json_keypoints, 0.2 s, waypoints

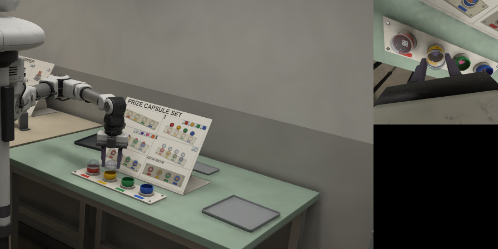R 527 -241 930, 0 0 -100, 57 -83 0, 45. Base. Camera -867 -1486 1610, 80 53 -26, 57 -81 10
{"arm": {"points": [527.4, -241.4, 1049.7, 508.9, -214.0, 929.9, 545.7, -267.8, 929.6]}, "base": [0.0, 0.0, 0.000]}

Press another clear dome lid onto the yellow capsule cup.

{"arm": {"points": [527.3, -241.5, 1050.1, 510.3, -216.3, 930.2, 544.2, -265.7, 930.0]}, "base": [0.1, -0.1, 0.000]}
